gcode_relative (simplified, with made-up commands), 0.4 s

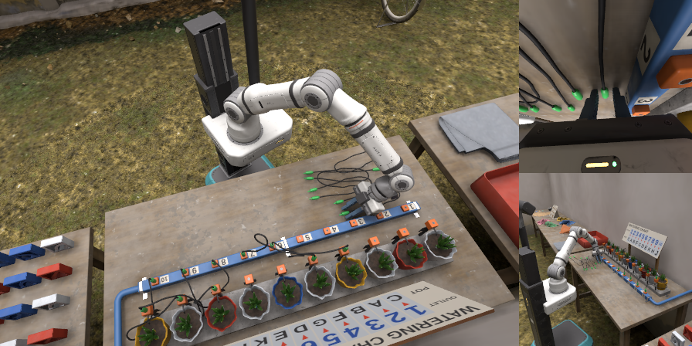R 617 91 17, -20 -59 -79, 95 -30 -1, 24. Base. Camera 802 -364 969, -45 26 -85, 56 83 -5

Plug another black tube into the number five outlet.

G91 G1 X-1.2 Y0.4 Z0.6 A0.0 B0.0 C0.0 S0.0
